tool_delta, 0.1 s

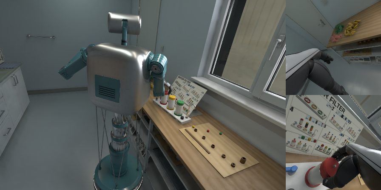R 272 590 1331, -1 100 0, 98 1 -22, 53, tips 13 11 124, 24 80 125, 6 79 125. L -442 459 1457, 0 100 0, -38 0 -92, 96, tips 15 12 123, 21 -106 124, 4 -106 125. Base. Camera 741, 4 43 90, 100 -8 0

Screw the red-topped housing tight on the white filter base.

R501497499499500531485t506516498i499495499m501496499 L500499500500500500500 B500500500
